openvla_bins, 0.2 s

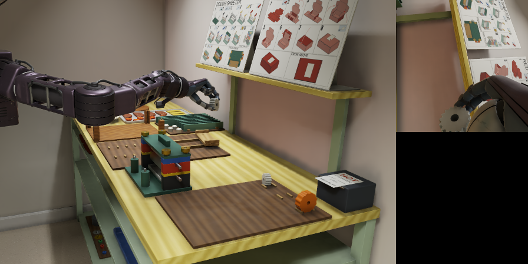R 48 -92 1210, 77 61 20, 35 -66 66, 31, tips 13 17 104, 20 61 106, 5 61 105, -8 36 47, -18 35 43. Base. Camera 486, 3 -96 -26

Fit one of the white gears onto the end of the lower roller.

128 128 128 128 128 128 51 128 128 128 128 128 128 128 128 128 128 128 128 128 128 128 109 172 128
